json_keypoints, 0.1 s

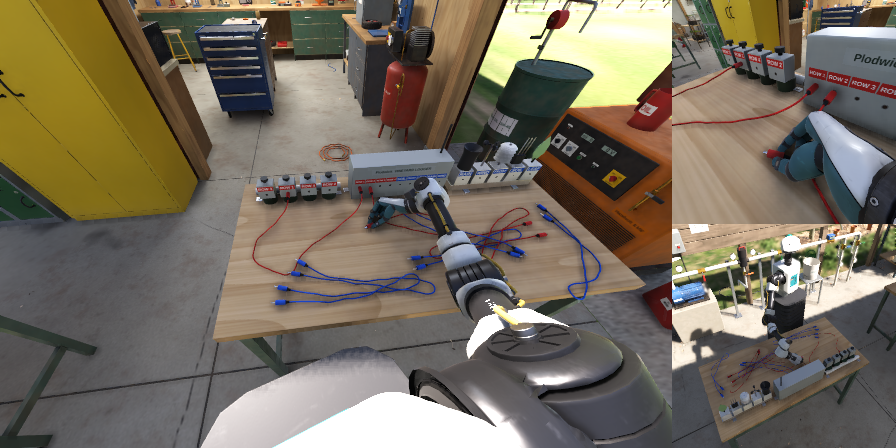R 530 -362 14, -8 64 -77, 99 13 0, 1, tips 16 34 125, 16 57 126, 6 44 68, -10 40 61, -21 40 54. Base. Head -22 48. Camera 70 -35 635, 61 -25 -75, -37 -93 0
{"arm": {"points": [539.4, -438.8, 105.9, 519.4, -363.7, 14.0, 539.9, -361.1, 14.0], "thumb": [16.3, 34.5, 124.8], "index": [15.8, 56.9, 125.8], "middle": [6.0, 43.5, 68.4], "ring": [-9.9, 39.9, 60.7], "little": [-20.8, 39.8, 54.5]}, "base": [0.0, 0.0, 0.000], "head": [-0.383, 0.838]}

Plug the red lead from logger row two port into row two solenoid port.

{"arm": {"points": [539.2, -438.3, 109.9, 519.3, -363.2, 17.9, 539.1, -360.6, 17.9], "thumb": [16.4, 53.4, 118.1], "index": [18.7, 39.0, 118.9], "middle": [6.0, 43.5, 66.2], "ring": [-9.9, 40.9, 58.2], "little": [-20.7, 39.8, 52.9]}}
